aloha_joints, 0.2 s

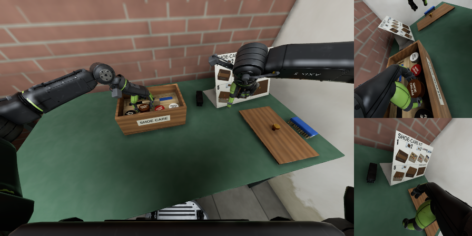R joints 124 44 -116 115 -105 91 -74, 481 -236 207, 0 -2 -100, 77 -64 1, 65, tips 15 7 124, 24 87 125, 6 87 125, -10 40 66, -21 39 60. L joints 86 49 -84 94 99 -59 -19, 521 159 125, -1 1 -100, -49 87 1, 45, tips 16 -15 124, 24 -75 125, 7 -75 125, -10 -43 56, -22 -42 51. Torso joints 362. Base. Head 0 49. Camera 101 0 527, 66 0 -75, 0 -100 0
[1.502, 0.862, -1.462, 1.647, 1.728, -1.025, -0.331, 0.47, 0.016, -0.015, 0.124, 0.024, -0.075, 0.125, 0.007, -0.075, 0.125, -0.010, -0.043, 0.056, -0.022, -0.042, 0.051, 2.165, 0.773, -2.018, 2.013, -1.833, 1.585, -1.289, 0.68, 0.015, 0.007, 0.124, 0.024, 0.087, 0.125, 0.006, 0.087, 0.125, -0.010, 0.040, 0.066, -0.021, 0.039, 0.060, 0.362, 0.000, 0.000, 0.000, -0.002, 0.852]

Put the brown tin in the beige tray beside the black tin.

[1.462, 0.865, -1.460, 1.651, 1.703, -0.997, -0.337, 0.32, 0.017, -0.033, 0.121, 0.023, -0.067, 0.124, 0.006, -0.066, 0.123, -0.010, -0.042, 0.056, -0.021, -0.042, 0.051, 2.160, 0.774, -2.021, 2.016, -1.839, 1.581, -1.283, 0.68, 0.015, 0.006, 0.124, 0.024, 0.087, 0.125, 0.006, 0.086, 0.125, -0.010, 0.040, 0.066, -0.021, 0.039, 0.060, 0.365, 0.000, 0.000, -0.001, -0.002, 0.851]
